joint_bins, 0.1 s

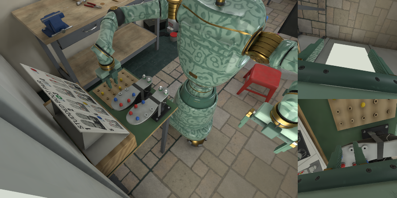R joints 98 36 -84 85 126 -116 -5, 567 -201 186, 1 0 -100, -100 -5 -1, 28. L joints 151 77 -122 111 153 -129 79, 407 412 307, 0 0 -100, 0 100 0, 110. Torso joints 269. Base. Camera 804 332 830, -38 -43 -82, -73 69 -2

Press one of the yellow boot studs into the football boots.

123 142 129 141 124 131 125 65 128 128 128 128 128 128 128 255 128 128 128 128
